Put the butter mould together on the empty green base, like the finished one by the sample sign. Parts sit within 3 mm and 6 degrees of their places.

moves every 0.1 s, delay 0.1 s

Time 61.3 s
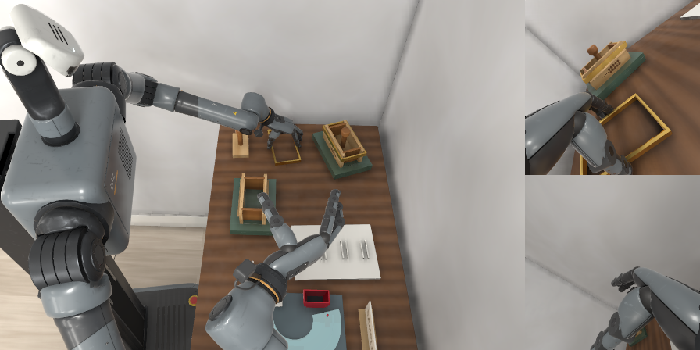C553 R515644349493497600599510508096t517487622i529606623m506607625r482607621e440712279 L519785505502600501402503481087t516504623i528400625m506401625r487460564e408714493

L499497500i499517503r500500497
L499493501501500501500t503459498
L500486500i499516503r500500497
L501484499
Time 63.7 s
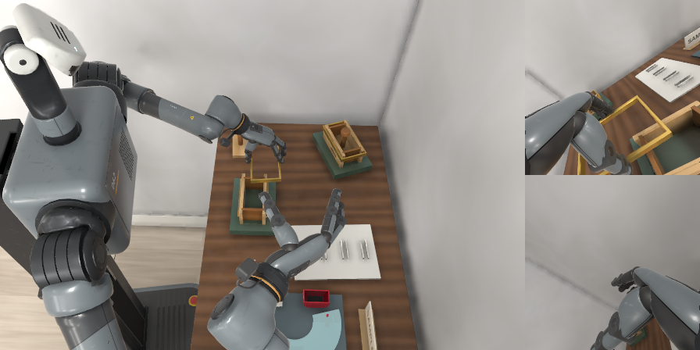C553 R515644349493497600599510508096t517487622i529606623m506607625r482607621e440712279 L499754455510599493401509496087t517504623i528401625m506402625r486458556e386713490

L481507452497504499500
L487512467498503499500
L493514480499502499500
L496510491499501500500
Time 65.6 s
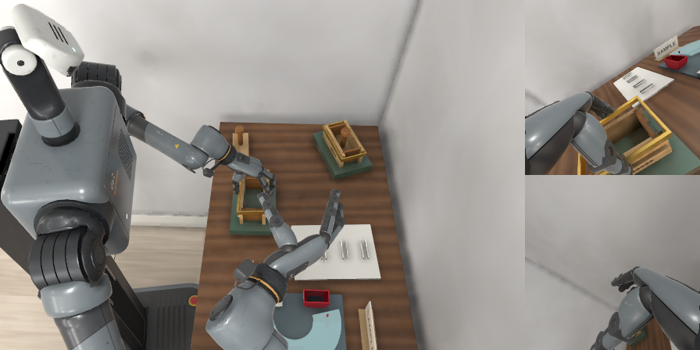C553 R515644349493497600599510508096t517487622i529606623m506607625r482607621e440712279 L494764438511599488401511501086t516504623i528401626m506402625r486458556e382720481

L501504499502501504500
L500505499502501504500
L500505500502500504500
L500505500502500503500
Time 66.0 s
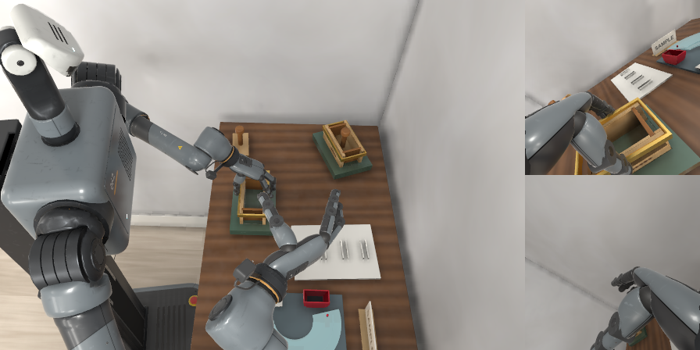C553 R515644349493497600599510508096t517487622i529606623m506607625r482607621e440712279 L494766438505600492400505502086t517504623i528401626m506401625r486458556e386721482

L499505500
L499505501500500501500
L499507501
L500499500500500500500
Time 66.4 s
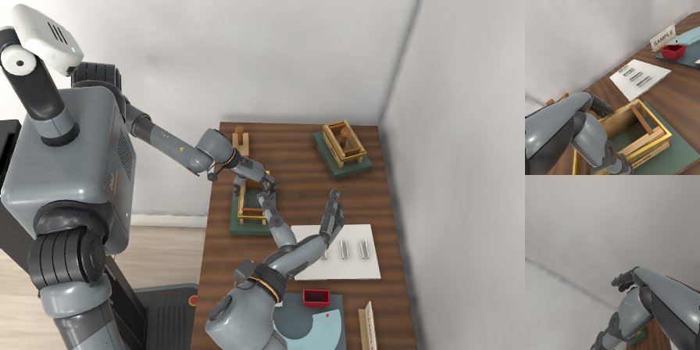C553 R515644348493497600599510508096t517487622i529606623m506607625r482607621e440712279 L494767438504600493400504502086t517504623i528401626m506401625r486458556e387721481

L499499500500500501500
hold
hold
hold
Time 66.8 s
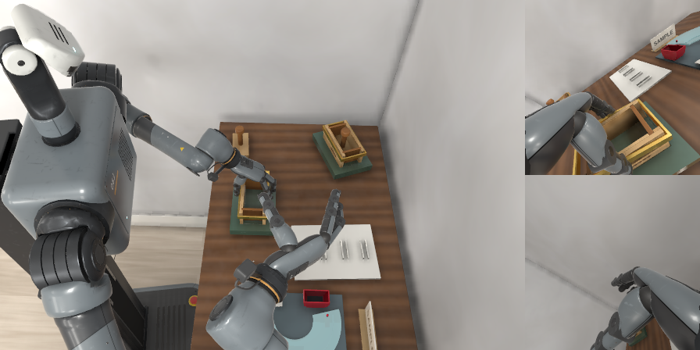C553 R516645349493497600599510508096t517487622i529606623m506607625r482607621e440712279 L494767438504600493400504502086t517503623i528401626m506401625r486458556e386721481

hold
L500492501
L500485501499500501500
L499484502496500499500
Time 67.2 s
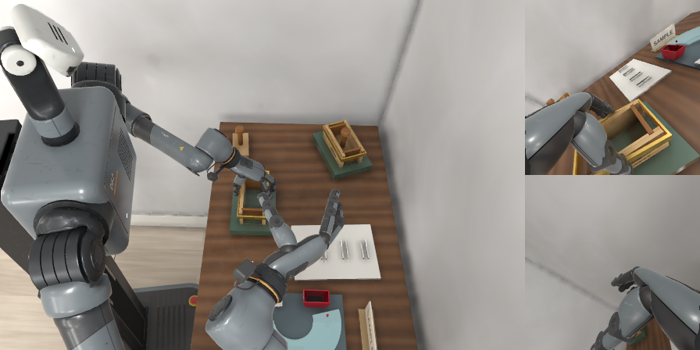C553 R515644349493497600599510508096t517487622i529606623m506607625r482607621e440712279 L493765438503600493400503502086t517503623i528401626m506401625r486458556e387720482

L498487503493500497500
L497493504490500496500
L496497505488500495500
L497499504491500496500
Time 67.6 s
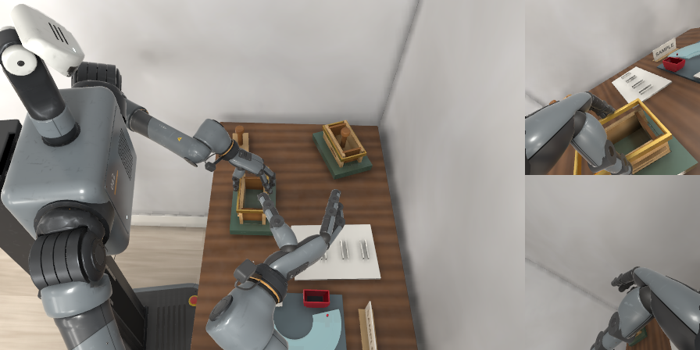C553 R515644349493497600599510508096t517487622i529606623m506607625r482607621e440712279 L493761439507598481400508501086t517503623i528401626m506401625r486458556e381717484

L499499503495500498500
L500499501498499499500
L500499500
hold
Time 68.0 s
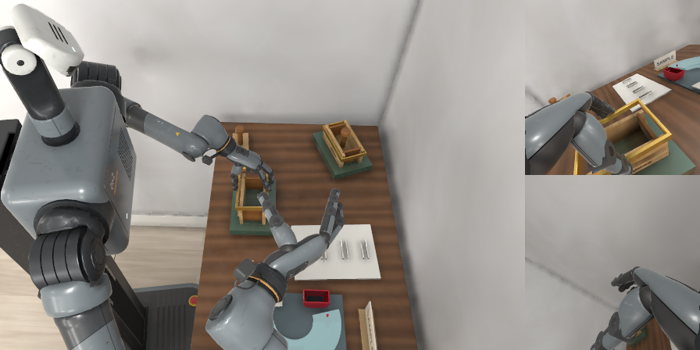C553 R515644349493497600599510508096t517487622i529606623m506607625r482607621e440712279 L492761440511596474401511500086t517503623i528401626m506401625r486458556e379716484

hold
Lt505459498i499515503m499520499r500499500
L500501499
L500503498500501499500
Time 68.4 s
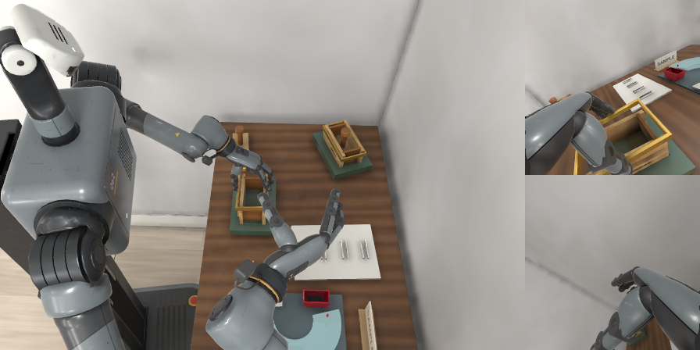C553 R515644349493497600599510508096t517487622i529606623m506607625r482607621e440712279 L492761439511596474401511500086t518504623i528401626m506401625r486457556e379716484

L500504499
L500504501499500500500
L501502501
L503501500499500501500
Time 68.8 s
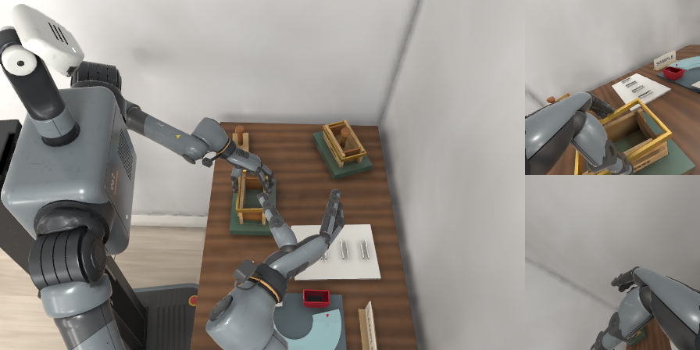C553 R515644349493497600599510508096t517487622i529606623m506607625r482607621e440712279 L493763439511596473401511500086t518503623i528401626m506401625r486457556e379716484

L503502499499500503500t502459498i499515503m499519499
L502503499500501506500
L501503498501501505500
L500502497501500503500
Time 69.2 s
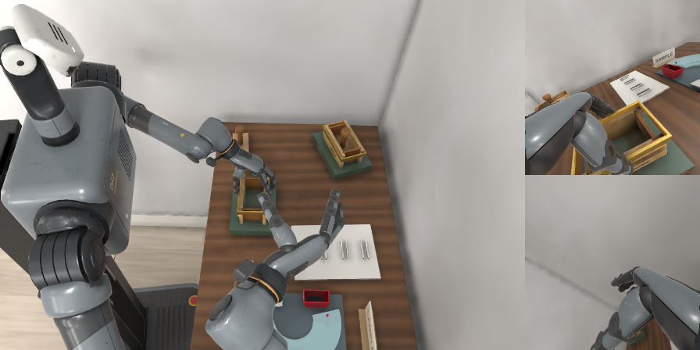C553 R515644349493497600599510508096t517487622i529606623m506607625r482607621e440712279 L494764439505596473400506501086t517503624i528401626m506401625r486457556e383716485

L499504496502500502500
L499506496504500502500
L500499500500500500500
hold
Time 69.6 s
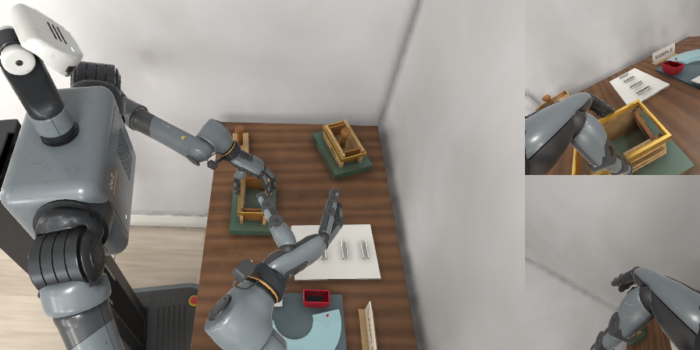C553 R515644349493497600599510508096t517487622i529606623m506607625r482607621e440712279 L493764438505597475400505501086t517503624i528401626m506401625r486457556e383717484

hold
Lt503460498i499515503m499521499
hold
hold
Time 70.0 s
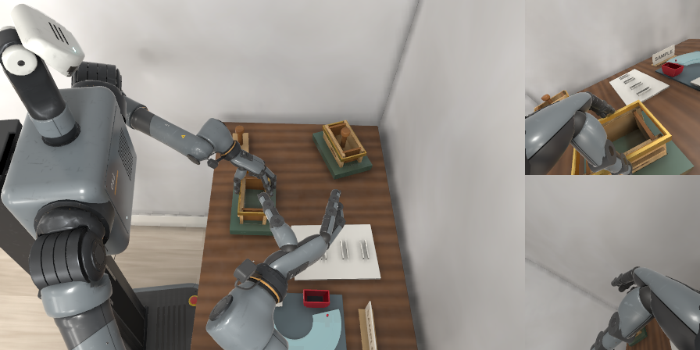C553 R515644349493497600599510508096t517487622i529606623m506607625r482607621e440712279 L494764438505597475400505501086t517503624i528401626m506401625r486457556e383717485

hold
L500494500
L499488501499500499500
L497490503496500496500
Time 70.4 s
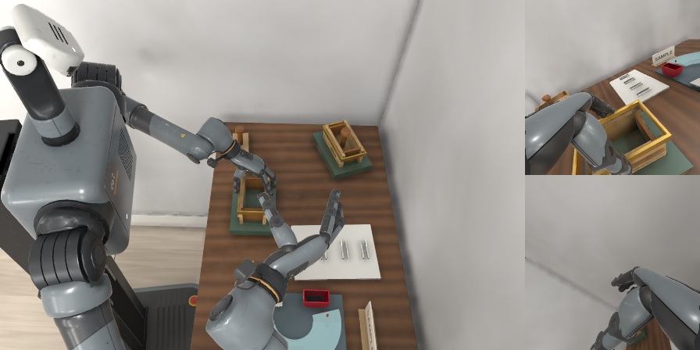C553 R515644349493497600599510508096t517487622i529606623m506607625r482607621e440712279 L494762438505596474400506501086t517503624i528401626m506401625r486457556e383717485

L494495504495500494500
L495498504497499495500
hold
hold
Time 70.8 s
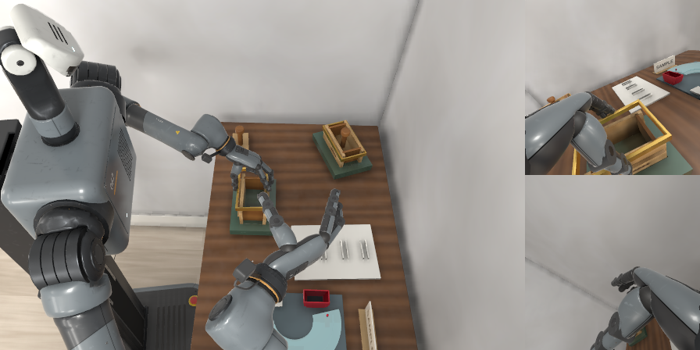C553 R515644349493497600599510508096t517487622i529606623m506607625r482607621e440712279 L492761439512594469401512500086t517503624i528401626m506401625r486457556e378715485

hold
hold
hold
L501499499501501502500
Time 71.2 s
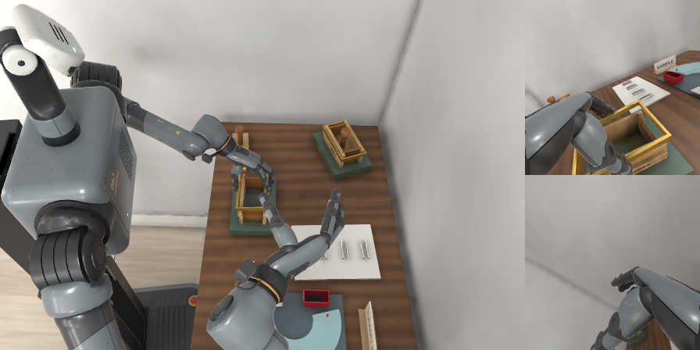C553 R515644349493497600599510508096t517487622i529606623m506607625r482607621e440712279 L492761439511595469401512500086t517503624i528401626m506401625r486457556e378715485

L503498497503501505500
L505498495505500508500
L506498494506500509500
L506498495506501509500
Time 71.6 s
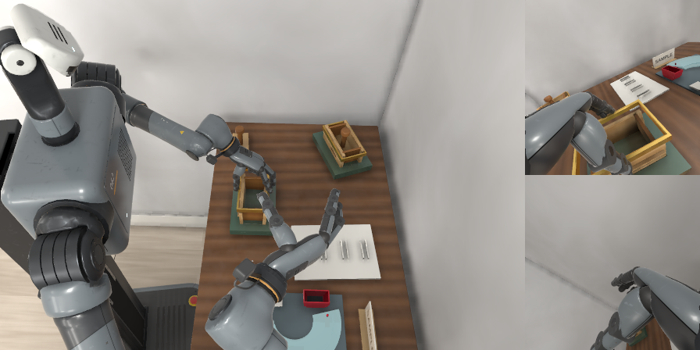C553 R515644349493497600599510508096t517487622i529606623m506607625r482607621e440712279 L494761438501597476400502501086t517503624i528401626m506401625r486457556e386717486

L505497496506501509500
L505497497506500508500
L503500497504500505500
L501503498t504461498i500514503m499521499
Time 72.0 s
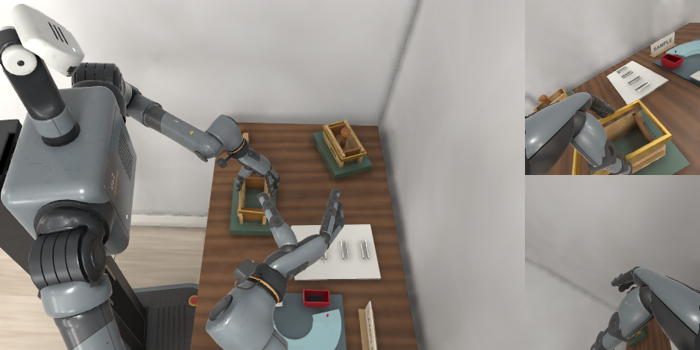C553 R515644349493497600599510508096t517487622i529606623m506607625r482607621e440712279 L496760437490598484400490501086t517503624i528401626m506401625r486457556e396719487

L499504499
L499504500
L499503501
L499502501
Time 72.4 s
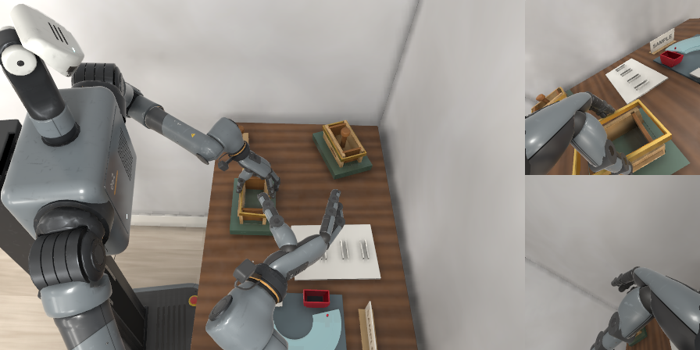C553 R515644349493497600599510508096t517487622i529606623m506607625r482607621e440712279 L495762437490598484400490501086t518503624i528401626m506401625r486457556e396719487

L498501500
L497500500
L497499500
L497498501
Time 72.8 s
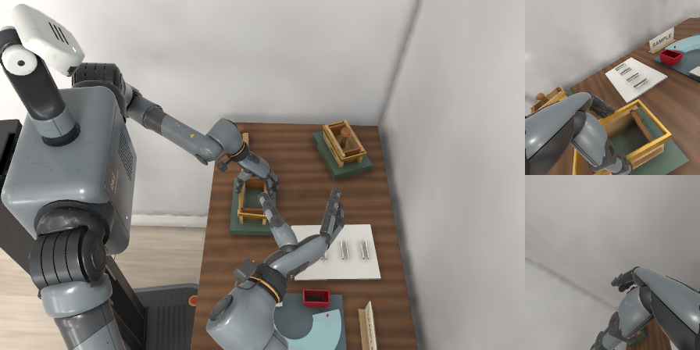C553 R515644349493497600599510508096t517487622i529606623m506607625r482607621e440712279 L495763437490598484400490501086t518503624i528401626m506401625r486457556e394719487

hold
L499499500t502461498i500514503m499521500
Li500514503m499521500
Li500514503m499521499
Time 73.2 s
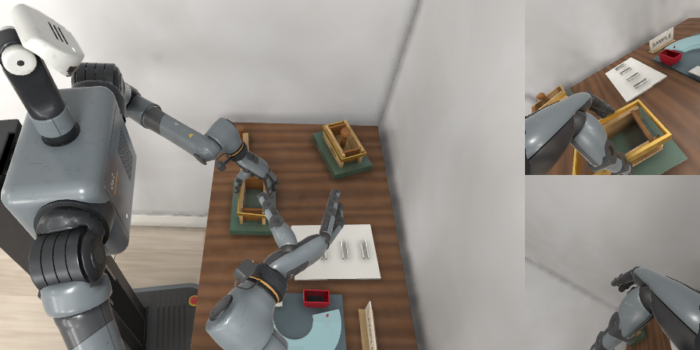C553 R515644349493497600599510508096t517487622i529606623m506607625r482607621e440712279 L494763437490598484400490501086t517503624i528401626m506400625r486457556e394719487

Li500514503m499521499
Li500514503m499521499
Li500514503m499521499
L499500500502500498500i500514503m499521499
L497500500504499495500i500514503m499521499
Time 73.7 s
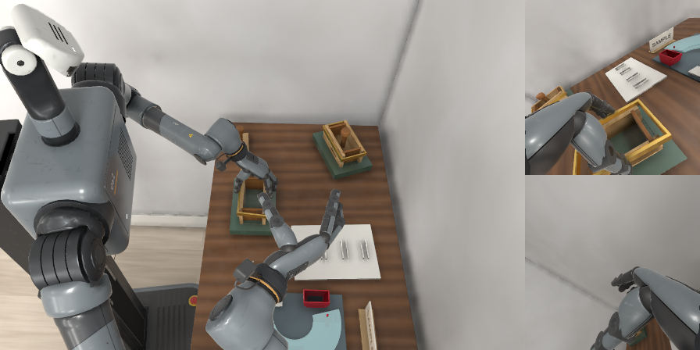C553 R515644349493497600599510508096t517487622i529606623m506607625r482607621e440712279 L494763437491599485400491501086t517503624i528401626m506400625r486457556e393719486

L496500500503499493500i500514503m499521499
L497501500502500493500i500514503m499521499
L498502501501501494500i500514503m499521499
L499502502500501495500i500514503m499521499
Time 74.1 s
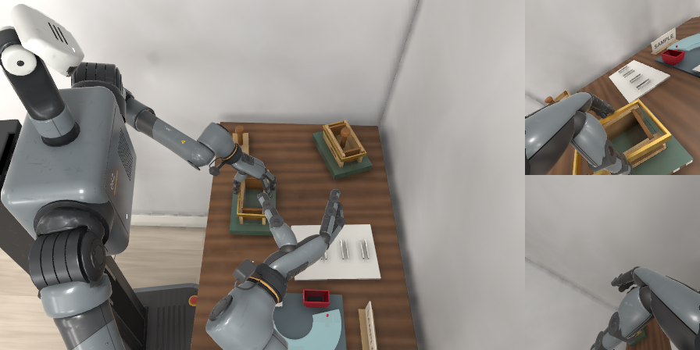C553 R515644349493497600599510508096t517487622i529606623m506607625r482607621e440712279 L493764437501599489400501501086t517503624i528401626m506400625r486457556e388719485

Li500514503m499521499
L500500501500500499500i500514503m499521499
L500500501i500514503m499521499
L499500501i500514503m499521499
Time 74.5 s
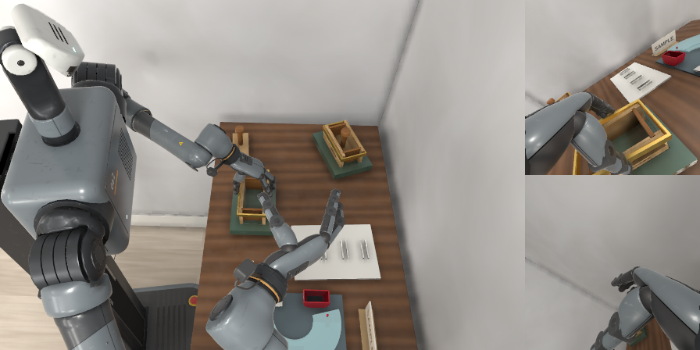C553 R515644349493497600599510508096t517487622i529606623m506607625r482607621e440712279 L493765438504599489400504501086t517503624i528401626m506400625r486457556e386718485

L499500501499500500500i500514503m499521499
Li500514503m499521499
L500499500i500514503m499521499
Li500514503m499521499
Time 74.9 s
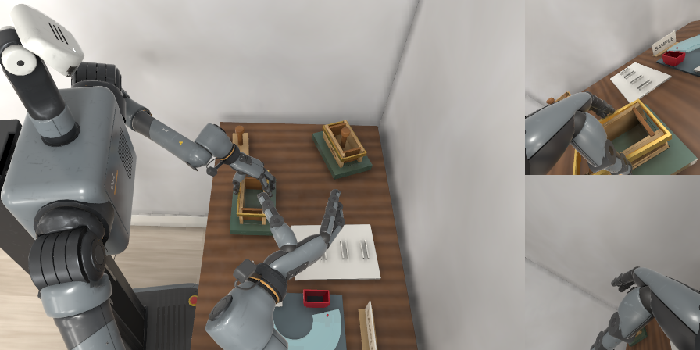C553 R515644349493497600599510508096t517487622i529606623m506607625r482607621e440712279 L493765438504599488400504501086t517503624i528401626m506400625r486457556e386718485

Li500514503m499521499
L500500500i500514503m499521499
L500501501499500500500i500514503m499521499
L500501502497500500500i500514503m499521499
L500502502497500500500t504461498i500514503m499521499
L500503501497500499500i500514503m499521499
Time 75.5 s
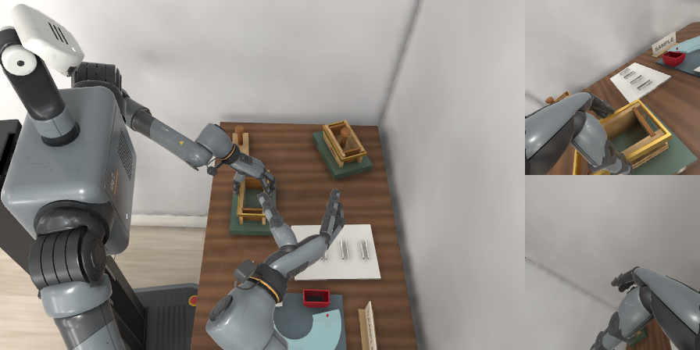C553 R515644349493497600599510508096t517487622i529606623m506607625r482607621e440712279 L493766438504599485400504501086t517503624i528401626m506400625r486457556e386718485

L500503501497500500500i500514503m499521499
L500503500497500500500t503461498i500514503m499521499
L500504500497500500500i500514503m499521499
L499505500i500514503m499521499
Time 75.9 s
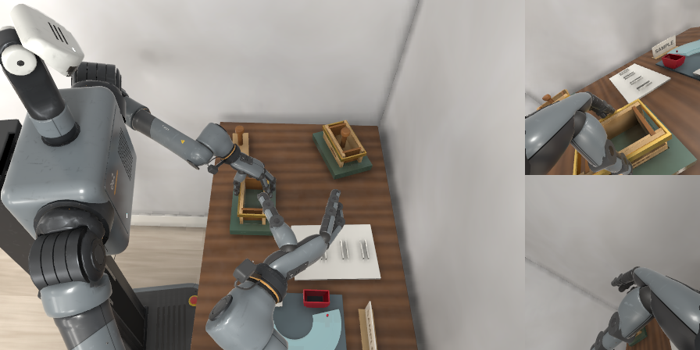C553 R515644349493497600599510508096t517487622i529606623m506607625r482607621e440712279 L493767438504598480400504501086t517503624i528401626m506400625r486457556e385717485

L499504500499499500500i500514503m499521499
L500503499i500514503m499521499
L500502500i500514503m499521499
Li500514503m499521499
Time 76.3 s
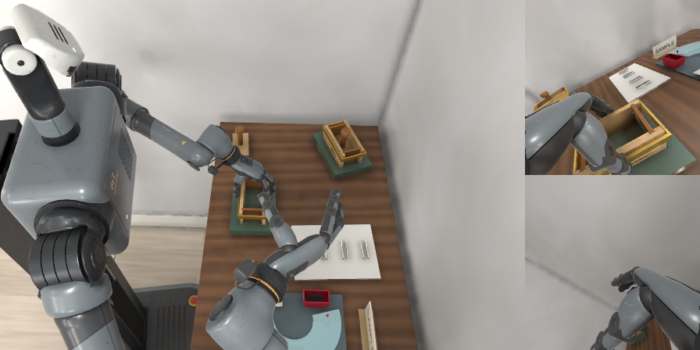C553 R515644349493497600599510508096t517487622i529606623m506607625r482607621e440712279 L493769438504598479400504500086t517503624i528401626m506400625r486457556e384718484

L499501500i500514503m499521499
Li500514503m499521499
Li500514503m499521499
L500502500t502468500i500511502m499517499
L500501500t501488501i500504501m500507500
Lt500501500i500499500m500499500
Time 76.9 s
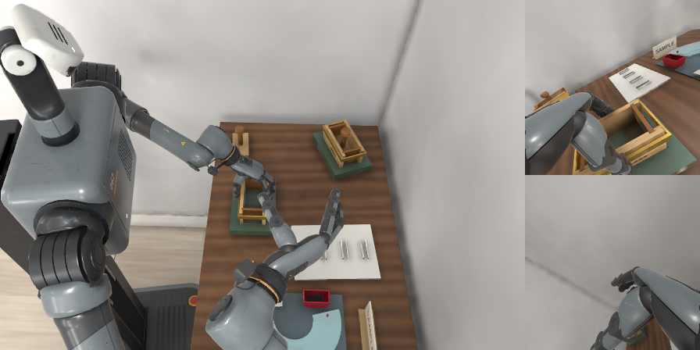C553 R515644349493497600599510508096t517487622i529606623m506607625r482607621e440712279 L493769438505598479400505500086t517503624i528400625m506400625r486457556e384718484

L500500500t500501500
L500498500t500501500i500498499m500498500
L500490500t500501500i500498499m500498500
L500482501t500505499i500497499m500496500r500501501
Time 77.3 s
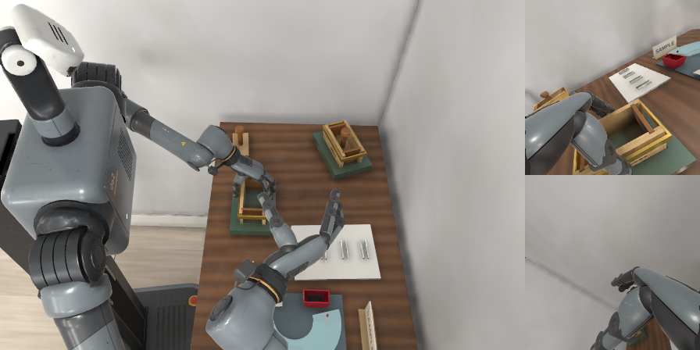C553 R515644349493497600599510508096t517487622i529606623m506607625r482607621e440712279 L493769438504598479400504500090t517506623i528400625m506398625r486457556e384717485

L498477509500496500500t500507499i501494498m500496500r500501505
L496476520500491499500m500496500r500503506
L492480537500483499500r500502507
L488486553500475498500r500501505
